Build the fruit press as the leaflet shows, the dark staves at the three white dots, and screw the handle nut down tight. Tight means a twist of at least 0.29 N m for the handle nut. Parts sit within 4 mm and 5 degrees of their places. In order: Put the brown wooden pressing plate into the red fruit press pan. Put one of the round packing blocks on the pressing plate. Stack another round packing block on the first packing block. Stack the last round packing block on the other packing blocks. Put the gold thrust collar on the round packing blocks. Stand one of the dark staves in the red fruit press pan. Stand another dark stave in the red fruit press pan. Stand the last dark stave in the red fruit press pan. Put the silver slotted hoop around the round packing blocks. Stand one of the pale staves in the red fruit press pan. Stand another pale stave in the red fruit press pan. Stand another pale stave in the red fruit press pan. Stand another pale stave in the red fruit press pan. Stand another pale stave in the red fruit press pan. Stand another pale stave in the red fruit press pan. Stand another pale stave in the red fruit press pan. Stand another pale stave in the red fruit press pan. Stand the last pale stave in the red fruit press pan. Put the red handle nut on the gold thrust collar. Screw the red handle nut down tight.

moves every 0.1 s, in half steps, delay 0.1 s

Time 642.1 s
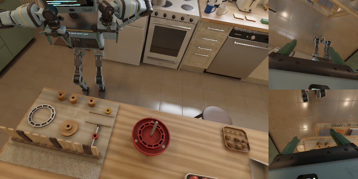C553 R393681474500600500600500502110e319645475 L472670477500600499400500498110e532631524

hold
R500496500e503504495 L500496500
R500486500e507512486 L500486500e494476513
R501476503e510512481 L499474502e488458521
R499464502e511502483 L499464502e487448523
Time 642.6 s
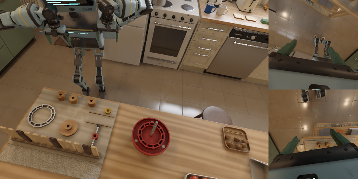C553 R393679474500600499600500502110e320646474 L472668477500600499400500498110e531629525

R499454502e513490487 L501454503e487444523
R502448501e516482491 L500448500497500501500e487442520
R502450501499500502500e513478494 L500448500e489444517
R500456500e508474498 L501454503e491448513
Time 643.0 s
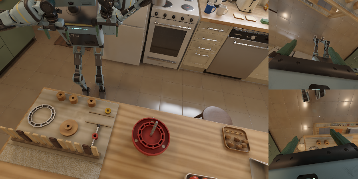C553 R393669475500600499600500502110e322644471 L472658477500600498400500498110e528617529

R500458500498500499500e504472501 L499458502e492448512
R499454502e506470502 L500454500e489446512
R499456502e505468503 L500456500e491448513
R500458500e507468504 L499458502e492450512
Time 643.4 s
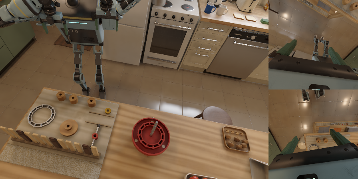C553 R393659475500600498600500501110e324638471 L472647477500600498400500498110e526605532

R502460501e506466506 L499460502e492450512
R502460501e504466508 L502460501e492450512
R500460500499500502500e504466508 L502460501e492450512
R500460500e505466511 L499460502498500499500e491448513
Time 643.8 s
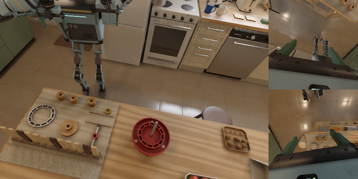C553 R393650475500600498600500502110e325631473 L472639478500600498400500498110e524595535

R499462502e501466513 L499460502e491448513
R499460502e499464516 L500460500e489448512
R500464500e499464519 L501464498e489448512
R501470498e497466522 L499470497502500501500e489448509
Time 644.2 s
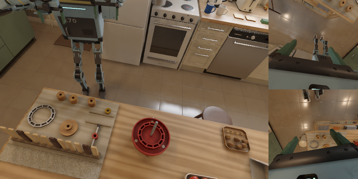C553 R393641475499600498600501502110e326623475 L472630478500600497400500498110e522583538

R501478496501500498500e495468526 L501478496e486450507
R499490494503500499500e495482518 L499490494502500501500e489468502
R499504494 L499504494503500499500
hold
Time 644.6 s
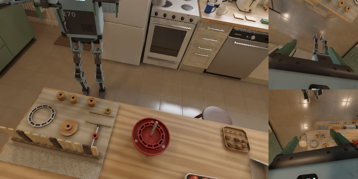C553 R393637474500600499600500502110e325617480 L472626477500600499400500498110e519573539

R501496498500500500500
R501492503 L501492503
hold
hold
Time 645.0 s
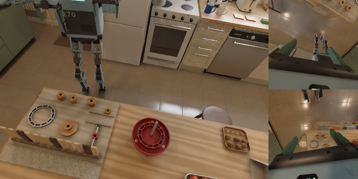C553 R393638474500600500600500502110e325618480 L472627476500600499400500498110e519574538

B502502500
B504505501
B507508502
B509511503
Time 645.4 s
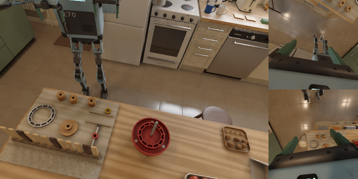C553 R394638473500600500600500502110e326618479 L473626476500600499400500498110e520574537

B512515503
B514518504
B517520505
R503500499 B519522506
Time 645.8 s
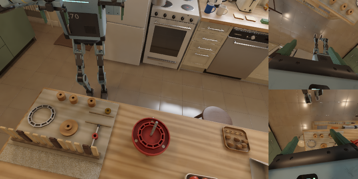C553 R402638468500600500600500503110e333617473 L481626471500600499400500497110e526574534

B521525506
B523528506
B525530506
B526532507
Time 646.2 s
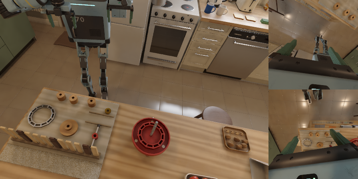C553 R415638458500600500600500505110e345618463 L494626463500600499400500495110e538574527

B528533508
B529535509
B530537509
B531538509
